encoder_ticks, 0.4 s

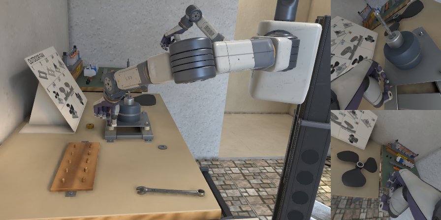R joints 61 57 -32 112 62 -97 34, 546 -315 258, 0 0 -100, 100 5 0, 10, tips 17 29 107, 17 65 108, 6 44 74, -10 40 66, -21 39 60. L joints 87 55 -107 90 97 -32 -13, 607 247 31, 3 -3 -100, -73 68 -4, 7, tips 17 -31 107, 18 -63 108, 7 -43 74, -10 -40 66, -22 -39 59. Torso joints 663. Base. Camera 164 1129 414, 25 -92 -31, -96 -28 6
2744,2700,1686,3321,2759,948,2432,10,17,29,107,17,65,108,6,44,74,-10,40,66,-21,39,60,3042,2678,828,3078,3152,1684,1899,7,17,-31,107,18,-63,108,7,-43,74,-10,-40,66,-22,-39,59,663,0,0,2048

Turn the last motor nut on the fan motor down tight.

2744,2700,1686,3321,2759,948,2432,10,17,29,107,17,65,108,6,44,73,-10,40,66,-21,39,60,3034,2675,842,3049,3183,1669,1858,7,17,-31,107,18,-63,108,6,-43,75,-10,-40,66,-21,-39,59,663,0,0,2048
